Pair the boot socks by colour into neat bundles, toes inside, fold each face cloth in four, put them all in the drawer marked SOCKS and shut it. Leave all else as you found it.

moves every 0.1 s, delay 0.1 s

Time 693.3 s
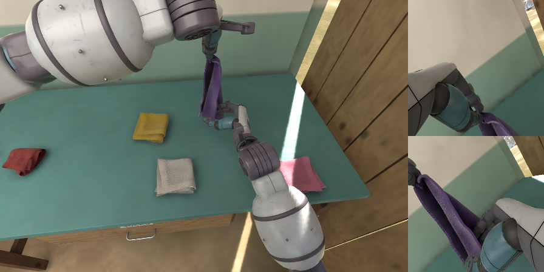C552 R506625370423534554558500582040t521528653i530588654m506588654e577657225 L504575386503594534491534406000t519454653i530435655m506438654e389557315 E494552

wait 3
Rt500501500m500499500
Rt500504500i500496500m500495500
hold
Rm500495500
Rt500503500i500496500m500495500
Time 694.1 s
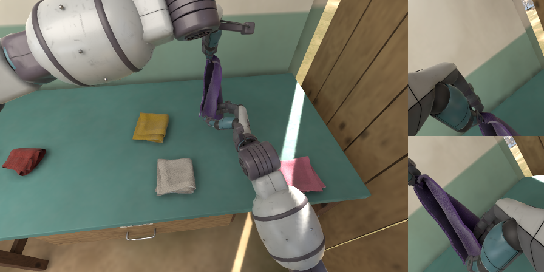C552 R506625370423534554558500582034t522531653i530586654m506585654e577657225 L504575386503594534491534406000t519454653i530435655m506438654e389557315 E494552

Rm500495500
Rt500503500i500496500m500495500
Rt500503500i500496500m500495500
Rt500503500i500496500m500495500
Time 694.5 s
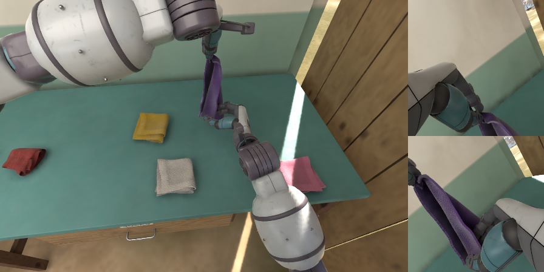C552 R506625370423534554558500582025t522534653i529581654m506578654e577657225 L504575386503594534491534406000t519454653i530435655m506438654e389557315 E494552

Rt500503500i500496500m500495500
Rt500503500i500496500m500495500
Rt499504500i500496500m500495500
Ri500496500m500495500
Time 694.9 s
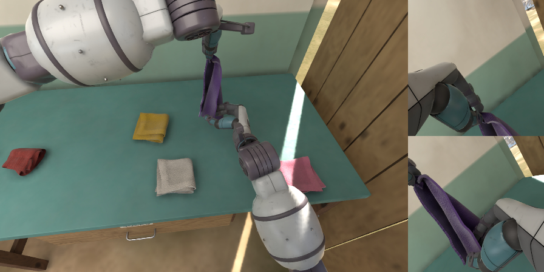C552 R506625370423534554558500582016t522538653i529576654m506572654e577657225 L504575386503594534491534406000t519454653i530435655m506438654e389557315 E494552

Rt500504500i500496500m500495500
Rt500504500i500496500m500495500
Rt500504500i500496500m500496500
Rt500504500i500495500m500495500
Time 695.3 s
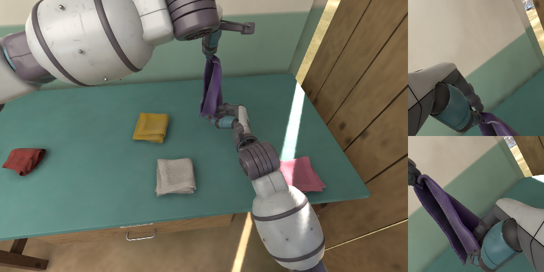C552 R506625370423534554558500582007t521542653i529572654m506566655e577657225 L504575386503594534491534406000t519454653i530435655m506438654e389557315 E494552

Rt500504500i500495500m500495500
Rt500504500i500495500
Rt500506500i500494500
Rt500502500i500494500
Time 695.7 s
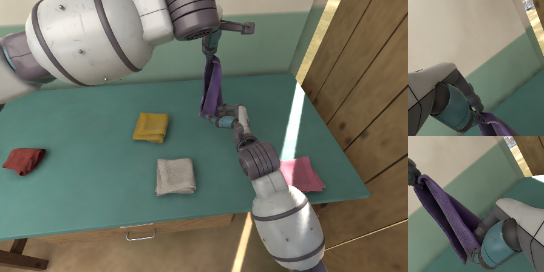C552 R506625370423534554558500582002t521543654i529567655m506563656e577657225 L504575386503594534491534406000t519454653i530435655m506438654e389557315 E494552

Rt500507498i500495498m500496498
Rt501515496i500490497m500494497
Rt502522493i499487495m501492496
Rt502524492i499485494m501491495
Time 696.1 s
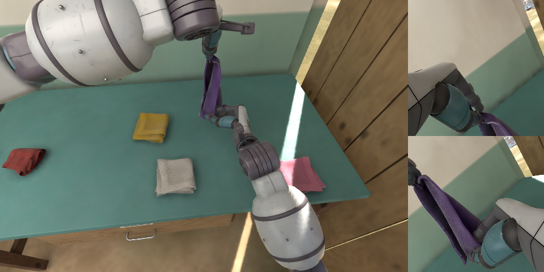C552 R506625370423534554558500582000t522544654i530565656m505563656e577657225 L504575386503594534491534406000t519454653i530435655m506438654e389557315 E494552

hold
hold
hold
hold
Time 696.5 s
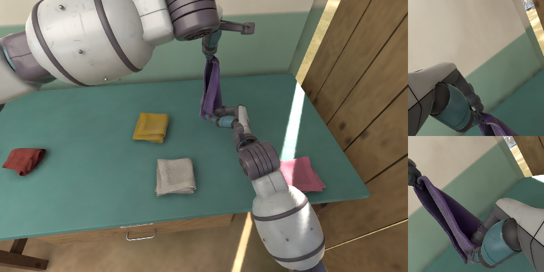C552 R506625370423534554558500582000t521543654i529563655m506561655e577657225 L504575386503594534491534406000t519454653i530435655m506438654e389557315 E494552

hold
hold
hold
hold
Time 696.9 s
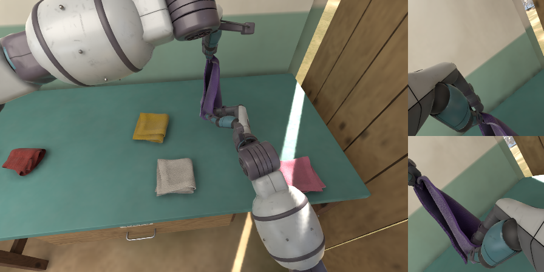C552 R506625370423534554558500582000t521543654i529563655m506561655e577657225 L504575386503594534491534406000t519454653i530435655m506438654e389557315 E494552

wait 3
R502500500500500498500 L500500499
R505499500501499496500 L499500499
R509497500501498493500 L498500498501501500500
R513495501501497491500 L498500498501502500500
R515494501501496490500 L498500497501502500500
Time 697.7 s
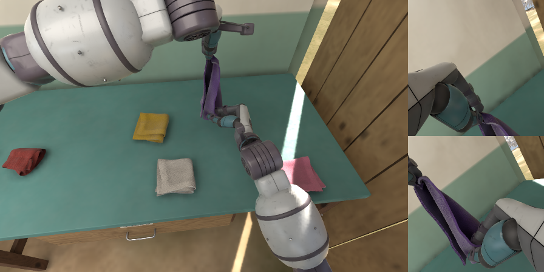C552 R508625370425538554556496582000t522543654i529563655m506561655e581656226 L503575386503594534491535407000t519454653i530435655m506438654e389558314 E494552

R516495500502496489500e536488513 L498500497501502500500
R516494500502497489500e535487512 L498500496501502500500
R516493500502497489500e533486513 L497500496501502500500
R517492500501496490500 L497500496501503499500
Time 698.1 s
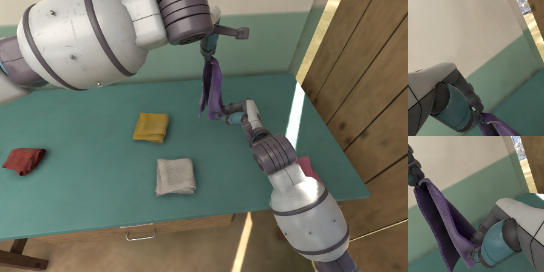C552 R516623370429549551550484585000t522543654i529563655m506561655e598650233 L502575384504593536487536408000t519454653i530435655m506438654e386558312 E494552

R518492500501496490500 L496502495
R518490501502497489500 L496501495500502500500
R518490501501497489500 L497502495500502500500
R517491501501497491500 L498502495501502500500
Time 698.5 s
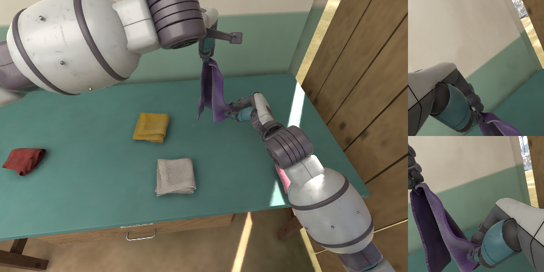C552 R523620370435558549543476587000t522543654i529563655m506560655e609645236 L501575382506593537485537408000t519454653i530435655m506438654e383559311 E494552

R515492501501497493500 L498502496
R511495500501498495500 L498502497500501500500
R508496500501499496500 L498501498
L499500498500501500500
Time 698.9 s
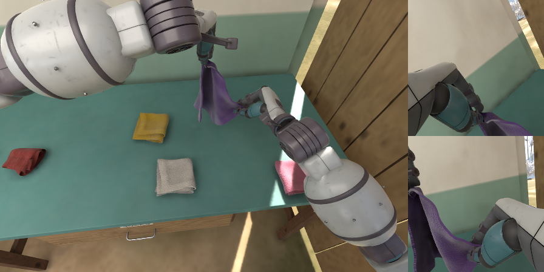C552 R529617371440564547537470588000t522543654i529563655m506560654e619639239 L500576381507593537483538409000t519454653i530435655m506438654e381560309 E494552

R501499500500500499500 L500500499
L500500500
hold
hold
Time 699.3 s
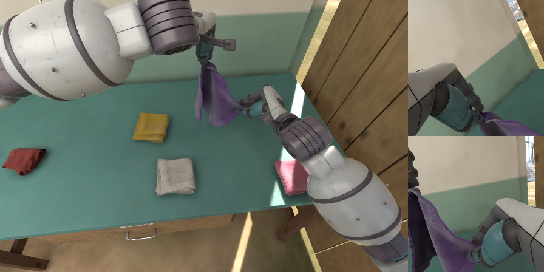C552 R531617370441565547536469588000t522543654i529563655m506560654e620638240 L500576380507593537482538409000t519454653i530435655m506438654e381560309 E494552

hold
hold
hold
Re490507497
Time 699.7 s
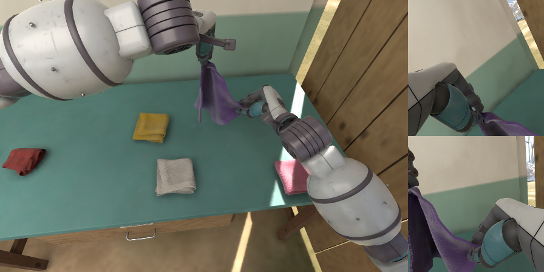C552 R530617370441565547536469588000t522543654i529563655m506560654e620638240 L500576380507593537482538409000t519454653i530435655m506438654e381560309 E494552

Re478515493
Re472518491
Re470518491
Re468518492
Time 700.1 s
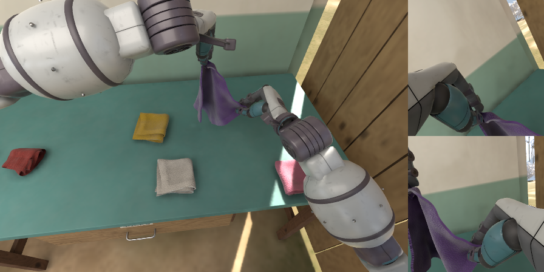C552 R531617371441565547536469588000t522543654i529563655m506560654e610645237 L500576380507593537482538409000t519454653i530435655m506438654e381560309 E494552

Re467517492
Re466515493
Re475510495
hold
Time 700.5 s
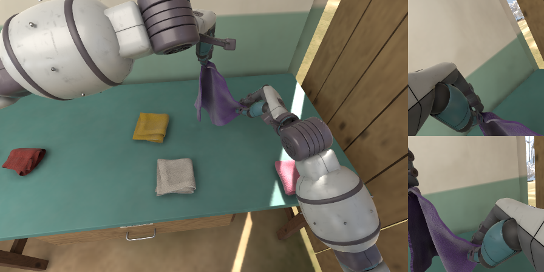C552 R530617371441565547536469588000t522543654i529563655m506560654e597651234 L500576380507593537482538409000t519454653i530435655m506438654e381560309 E494552

hold
hold
hold
hold
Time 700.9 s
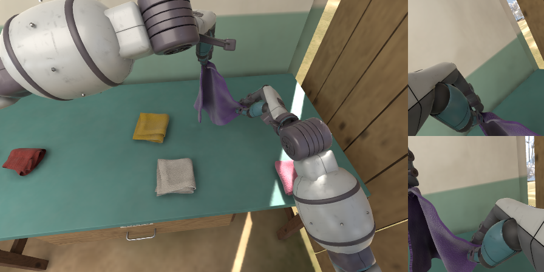C552 R530617371441565547536469588000t522543654i529563655m506560654e597651233 L500576380507593537482538409000t519454653i530435655m506438654e381560309 E494552

hold
hold
hold
hold
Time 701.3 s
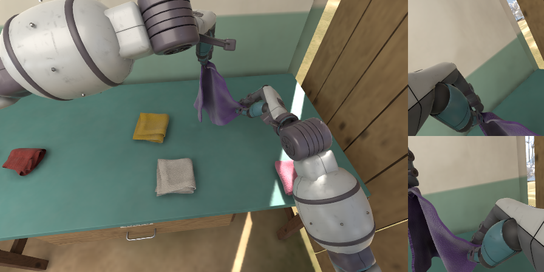C552 R530617371441565547536469588000t522543654i529563655m506560654e597651233 L500576380507593537482538409000t519454653i530435655m506438654e381560309 E494552

hold
hold
hold
hold
R504496501500499498500 L499501499
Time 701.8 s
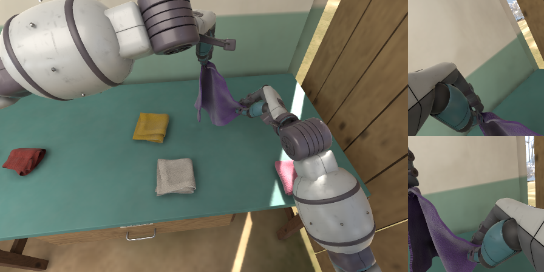C552 R530617371441565547536469588000t522543654i529563655m506560654e597651233 L500576380507593537482538409000t519454653i530435655m506438654e381560309 E494552

R508491501500498496500 L499501497501501500500
R514485502501498493500 L498502496
R517482503501497490500 L497504494501502499500
R518480503501497489500 L497505494
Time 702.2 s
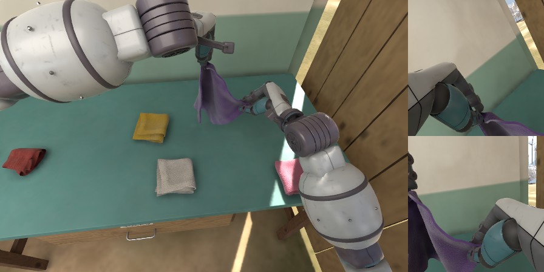C552 R535612371445569547532466588000t522543654i529563655m506560654e605646239 L499577379507592538481539410000t519454653i530435655m506438654e379561307 E494552

R517481502501496489500 L497505494501502499500
R515482502502496489500 L497506493500503500500
R513483502502497489500 L497506493500503500500e491501493
R510484501501497489500 L497506493501502499500e492501493
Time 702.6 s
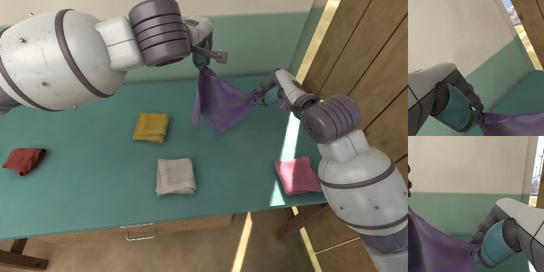C552 R542605372454576546521459589000t522543654i529563655m506560654e617638246 L498580376510592538478540411000t519454653i530435655m506438654e376563304 E494552

R507486501501496489500 L497507493501502499500
R503487501501496489500 L497508493501502500500
R500488501501497489500 L497508494501502500500
R499489500502497489500 L497509494500502500500
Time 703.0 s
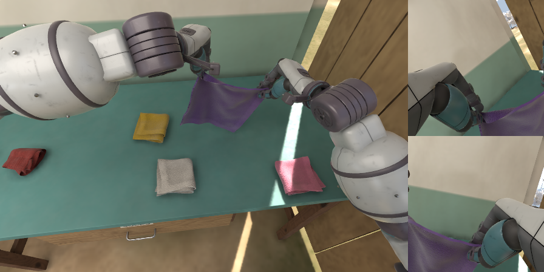C552 R545599373465582545509455589000t522543655i529563655m506560654e625631253 L497582374511591540476541412000t519454653i530435655m506438654e373564301 E494552

R499489500502496489500 L497510493500503500500
R499490499501496490500 L497510493501503500500
R499490500501497490500 L497510494501502499500
R499492500501497489500 L497512494501502499500
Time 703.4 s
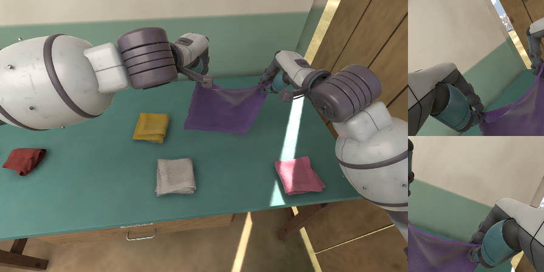C552 R545595373476586545497453588000t522543655i529563655m506560654e629625260 L496587371513591540473542414000t519454653i530435655m506438654e370567298 E494552

R499493500502497489500 L497512493501502500500
R499494499501497491500 L497511494501502500500
R499495499501497492500 L498510495e494503494
R499497500501498494500 L498508497500501500500
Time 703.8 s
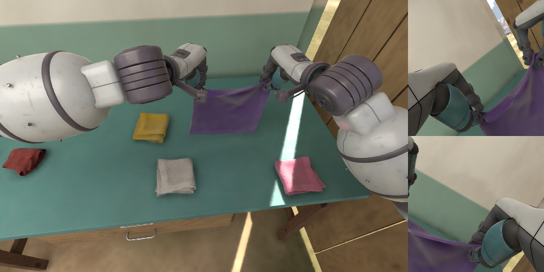C552 R545592373487588546487452587000t522543655i529563655m506560654e632620265 L495592368514590541471543415000t519454653i530435655m506438654e367570295 E494552

R499498500500498496500 L499505498500501500500
hold
R500500500
hold
